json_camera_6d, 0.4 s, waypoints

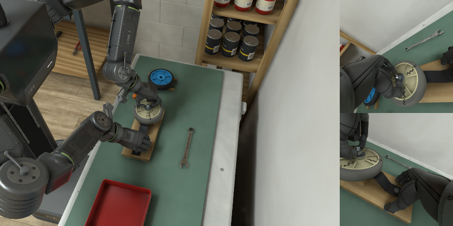R -116 94 979, 4 28 96, 98 20 -10, 65, tips 12 0 104, 17 78 106, 3 78 105, -10 79 102, -24 80 90. L -77 -23 1005, -6 60 80, -98 10 -15, 13, tips 14 -21 90, 14 -56 92, 6 -38 57, -8 -34 50, -18 -34 45. Base. Camera 886, 5 -61 -79
{"right": {"position": [-0.116, 0.094, 0.979], "rotation": [0.217, -0.940, 0.265, 0.975, 0.198, -0.098], "gripper": 0.065, "thumb": [0.012, 0.000, 0.104], "index": [0.017, 0.078, 0.106], "middle": [0.003, 0.078, 0.105], "ring": [-0.010, 0.079, 0.102], "little": [-0.024, 0.080, 0.090]}, "left": {"position": [-0.077, -0.023, 1.005], "rotation": [0.173, 0.795, -0.581, -0.983, 0.101, -0.154], "gripper": 0.013, "thumb": [0.014, -0.021, 0.090], "index": [0.014, -0.056, 0.092], "middle": [0.006, -0.038, 0.057], "ring": [-0.008, -0.034, 0.050], "little": [-0.018, -0.034, 0.045]}, "base": [0.000, 0.000, 0.000]}

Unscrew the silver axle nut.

{"right": {"position": [-0.117, 0.097, 0.983], "rotation": [0.230, -0.936, 0.266, 0.973, 0.216, -0.081], "gripper": 0.065, "thumb": [0.012, 0.000, 0.104], "index": [0.017, 0.077, 0.106], "middle": [0.003, 0.077, 0.105], "ring": [-0.013, 0.075, 0.103], "little": [-0.024, 0.080, 0.090]}, "left": {"position": [-0.075, -0.022, 1.003], "rotation": [-0.699, 0.546, -0.461, -0.712, -0.583, 0.391], "gripper": 0.011, "thumb": [0.014, -0.022, 0.091], "index": [0.014, -0.057, 0.092], "middle": [0.005, -0.037, 0.062], "ring": [-0.008, -0.034, 0.053], "little": [-0.017, -0.033, 0.049]}, "base": [0.000, 0.000, 0.000]}
